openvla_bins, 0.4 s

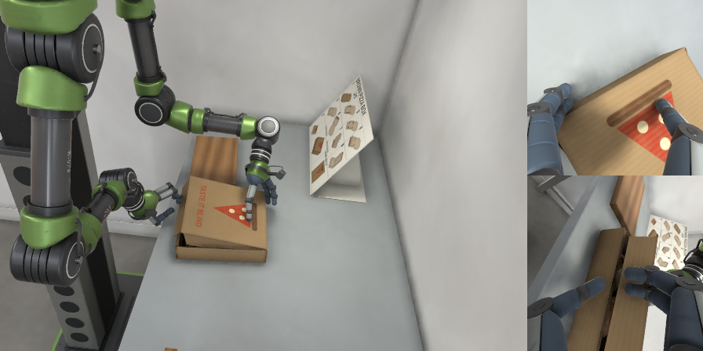R -261 87 1326, 62 4 78, 44 -85 -31, 23, tips 0 -21 130, 12 20 131, -12 19 131. L -9 99 1351, 6 95 31, -49 30 -82, 118, tips 0 68 145, 12 -67 147, -12 -68 147. Base. Camera 1828, 9 -76 -64

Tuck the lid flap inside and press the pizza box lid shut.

139 133 133 128 128 128 47 128 128 128 128 128 128 128 128 128 128 128 127 129 128 129 235 128 128 128 128 128 128 128 128 128 128 128 128
